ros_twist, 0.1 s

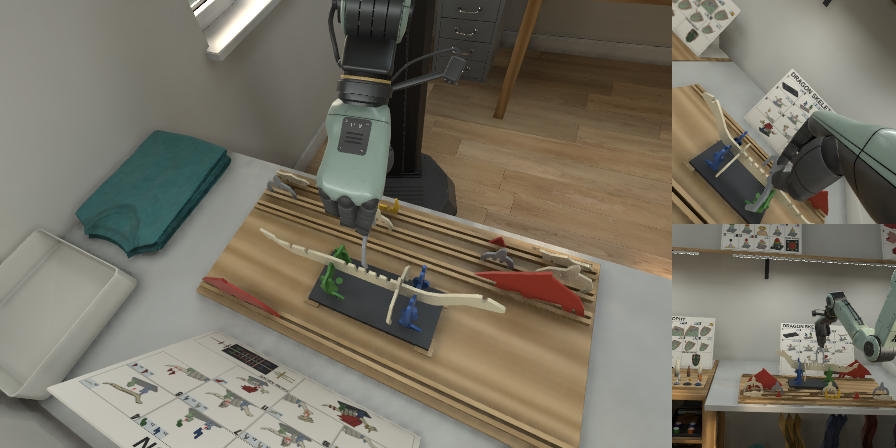R 667 -17 239, 2 -7 -100, 98 -19 4, 2, tips 20 40 148, 21 69 150, 8 54 76, -13 51 67. Base. Camera 936 26 656, -52 -17 -84, -10 99 -14

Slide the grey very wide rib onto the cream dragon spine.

twist: {linear: {x: 0.135, y: 0.088, z: -0.074}, angular: {x: 0.00, y: 0.01, z: -0.56}}
gripper: {position: 0.000}
thumb: {thumb_x: 0.000, thumb_y: 0.000, thumb_z: 0.000}
index: {index_x: 0.000, index_y: 0.000, index_z: 0.000}
middle: {middle_x: 0.000, middle_y: 0.000, middle_z: 0.000}
ring: {ring_x: 0.000, ring_y: 0.000, ring_z: 0.000}
cmd_vel: {linear: {x: 0.000, y: 0.000}, angular: {z: 0.00}}
